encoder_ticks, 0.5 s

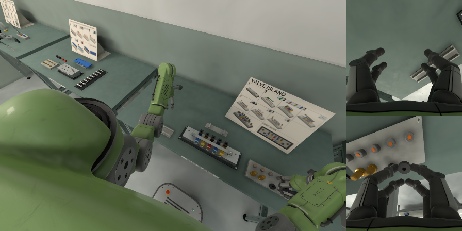R joints 30 -22 83 35 133 127 -150, 415 -394 64, -10 3 -99, -26 -97 0, 22, tips 18 -18 147, 18 20 147, -18 10 144, -18 -7 144. L joints 19 23 28 59 126 140 147, 573 363 100, 0 0 -100, -76 -65 0, 85, tips 18 50 146, 18 -51 147, -18 -50 147, -18 50 147. Torso joints 786. Base. Camera 96 36 772, 49 30 -82, 52 -86 0
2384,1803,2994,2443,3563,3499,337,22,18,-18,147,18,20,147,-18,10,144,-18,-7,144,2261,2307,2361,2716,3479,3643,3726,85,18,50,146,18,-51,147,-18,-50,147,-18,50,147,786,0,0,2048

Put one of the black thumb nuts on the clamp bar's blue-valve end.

2194,1679,3051,2600,3464,3670,412,8,18,-14,146,18,15,145,-18,17,146,-18,-14,146,2260,2298,2389,2697,3480,3642,3727,85,18,50,146,18,-51,147,-18,-49,147,-18,50,147,782,0,0,2048
